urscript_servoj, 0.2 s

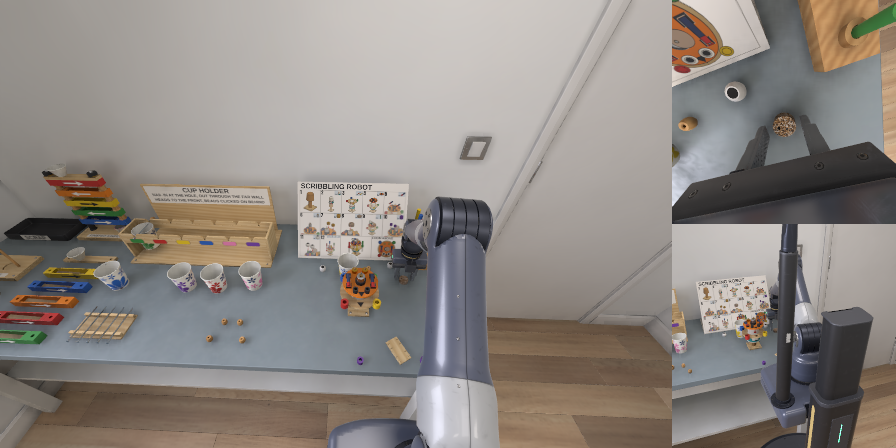R joints 6 63 65 0 52 -4, 618 -64 787, 1 -1 -100, -3 -100 1, 46. Torso joints 493. Base. Camera 27 157 1528, 76 3 -65, 5 -100 0
servoj([0.1126, 1.1017, 1.1263, -0.0069, 0.9063, -0.0780])
rq_move(149)
set_torso([0.493])
set_base([0.000, 0.000, 0.0000])

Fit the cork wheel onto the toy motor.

servoj([0.1125, 1.1187, 1.1259, -0.0073, 0.8884, -0.0779])
set_base([0.000, 0.000, 0.0002])
